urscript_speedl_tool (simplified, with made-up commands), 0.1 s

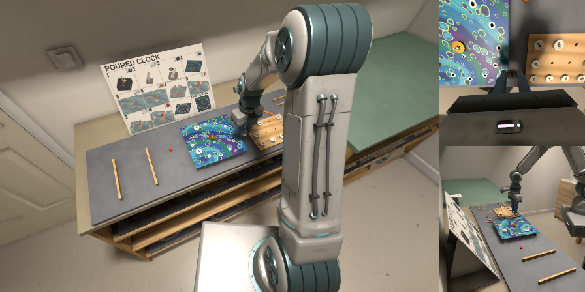R 101 605 521, 1 100 0, 87 0 49, 22. Base. Camera 696, 0 80 59, 100 0 0

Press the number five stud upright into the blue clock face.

speedl(in_tool([-0.037, -0.175, -0.007, 0.01, -0.06, -0.11]), a=5)
rq_move(217)
set_base([0.000, 0.000, 0.00])
